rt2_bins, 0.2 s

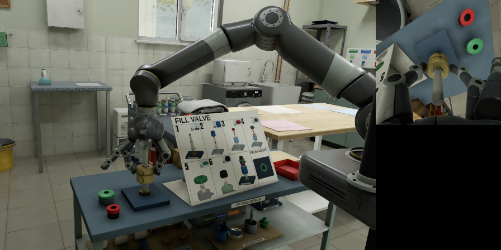R 419 537 891, 0 0 -100, 33 94 0, 52, tips 0 -39 176, 30 122 159, 0 36 178, -30 122 159. Camera -482 702 1259, 92 -31 -23, -31 -95 5

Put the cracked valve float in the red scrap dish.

0 128 128 128 128 128 128 195 128 131 128 128 125 131 128 126 127 128 125 131
